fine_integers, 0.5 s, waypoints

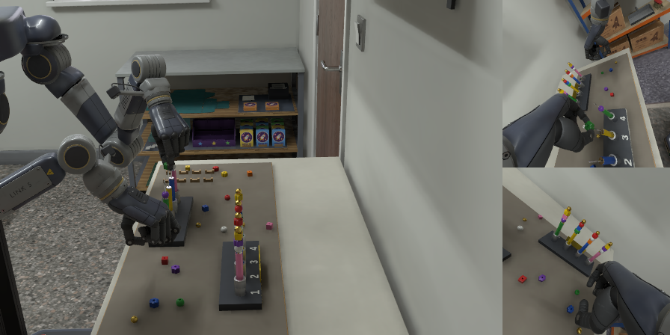R 423 -318 890, 0 0 -100, 100 1 0, 14, tips 17 26 106, 17 68 108, 7 44 74, -10 40 66, -21 39 59. L 417 -22 946, -1 0 -100, -50 86 0, 3, tips 15 -36 124, 15 -64 125, 7 -44 65, -10 -42 58, -21 -41 52. Base. Camera 631 -1271 1462, -1 92 -39, 100 0 -3
42329,-31820,89022,-22110,-22272,-21,1437,1750,2644,10643,1718,6799,10805,651,4364,7381,-987,4008,6580,-2136,3879,5920,41666,-2187,94637,8149,-30280,21,316,1507,-3601,12380,1509,-6413,12501,691,-4422,6477,-1038,-4179,5761,-2129,-4080,5225,0,0,0

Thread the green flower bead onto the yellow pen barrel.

42328,-31832,89016,-22111,-22272,-21,1434,1747,2651,10642,1720,6802,10800,652,4371,7342,-992,4000,6584,-2112,3882,5923,41477,-2205,90958,8158,-30288,23,0,1572,-4223,12191,1584,-5790,12335,680,-4424,6553,-1064,-4203,5726,-2076,-4077,5224,-15,15,-2
